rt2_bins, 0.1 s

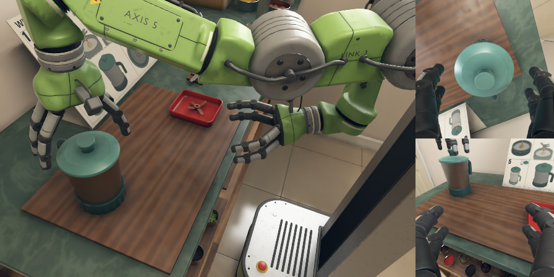R 342 182 110, 90 35 -27, 37 -93 1, 118, tips 18 -67 147, 18 67 147, -18 67 147, -18 -66 147. L 566 392 188, 2 2 -100, 49 87 3, 124, tips 18 72 147, 18 -68 149, -18 -71 147, -18 73 147. Base. Camera 262 664 568, 20 -67 -71, -93 -35 7

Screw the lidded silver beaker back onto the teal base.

0 128 128 128 128 128 128 16 128 128 128 128 128 128 128 128 128 128 128 128 125 127 138 137 116 134 0 128 128 128 128 128 128 128 128 128 128 128 128 128 128 128
